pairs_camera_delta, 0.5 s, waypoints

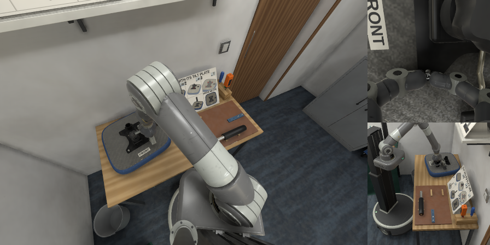R -231 99 936, -15 51 85, -52 -77 37, 3, tips 0 -15 159, 30 100 174, 0 11 161, -30 100 174. Base. Head 5 57. Camera 932, 0 -54 -84

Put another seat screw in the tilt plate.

position x=-1 y=+1 z=+2 grip=-2 thumb thumb_x=+0 thumb_y=+2 thumb_z=-1 index index_x=+0 index_y=+1 index_z=+0 middle middle_x=+0 middle_y=-4 middle_z=-2 ring ring_x=+0 ring_y=+0 ring_z=+0 | base forward=+0 left=+0 turn_left=+0.0
